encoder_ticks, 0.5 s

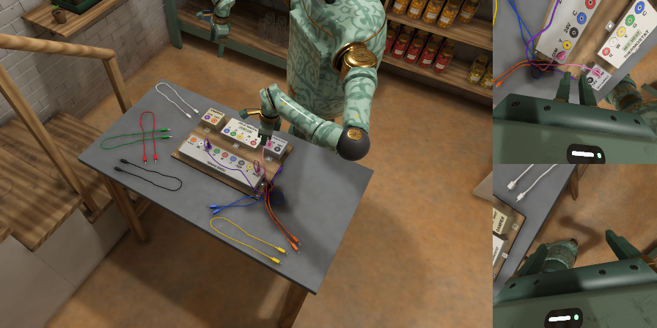R joints 93 76 -92 133 -134 97 -151, 386 -313 198, 21 -1 -98, -1 -100 1, 110. L joints 93 64 -93 131 113 -99 68, 371 242 187, 7 -5 -100, -50 -86 1, 17. Torso joints 362. Base. Camera 706 1003 1195, -19 -55 -81, -94 33 0
3108,2909,1006,3559,528,3156,329,110,3108,2772,988,3544,3333,923,2827,17,362,0,0,2048

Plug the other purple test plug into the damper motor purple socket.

3108,2910,1006,3559,528,3156,329,110,3024,2771,869,3485,3364,916,3036,17,363,0,0,2048
